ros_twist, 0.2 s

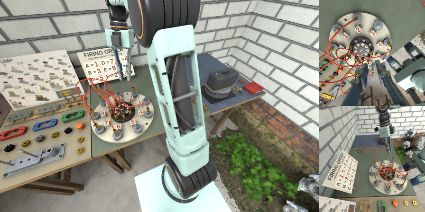R 484 78 266, -26 15 -95, -50 -87 0, 24. Base. Camera -9 106 588, 60 -25 -76, -38 -92 0

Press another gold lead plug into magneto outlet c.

twist: {linear: {x: -0.084, y: -0.242, z: -0.117}, angular: {x: 0.17, y: 0.37, z: 0.30}}
gripper: {position: 0.024}
cmd_vel: {linear: {x: 0.000, y: 0.000}, angular: {z: 0.00}}
